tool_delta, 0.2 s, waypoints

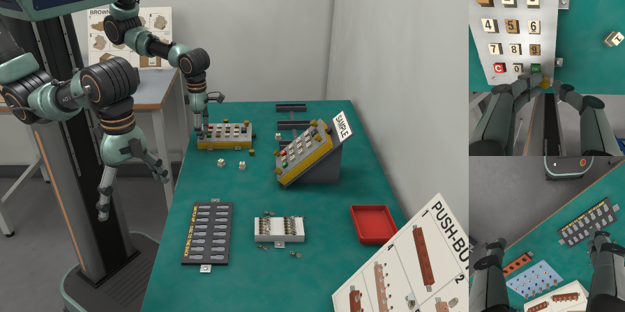R -219 477 628, 0 100 0, 61 0 80, 126, tips 0 -75 146, 12 74 147, -12 74 147. L -133 622 1132, 0 100 0, -8 0 -100, 15, tips 0 17 145, 12 -15 147, -12 -16 147. Base. Camera 679, -2 54 84, 100 4 0

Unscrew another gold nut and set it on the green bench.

R500501500500500500500 L498499499500500605502t500501500i500498500m500499500 B501500500
